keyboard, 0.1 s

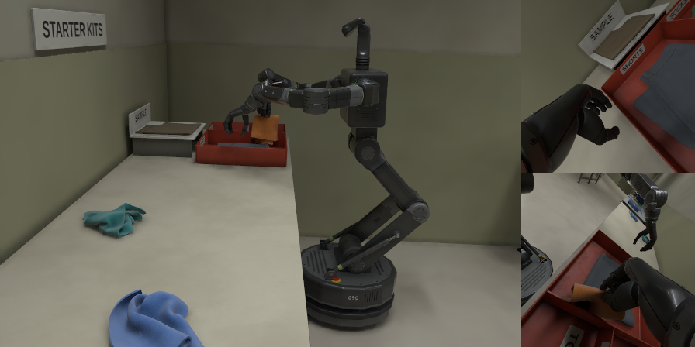R 50 420 2432, 0 100 -10, -2 -10 -99, 0, tips 12 36 124, 23 50 126, 1 51 126, -13 48 122, -28 49 109. L -91 440 2073, -8 100 3, 94 8 -33, 40, tips 15 -19 124, 21 -74 125, 4 -74 125, -13 -75 122, -27 -77 109. Base. Camera 602, 1 29 96, 100 -4 0

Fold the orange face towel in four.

R> f7 w11 k1
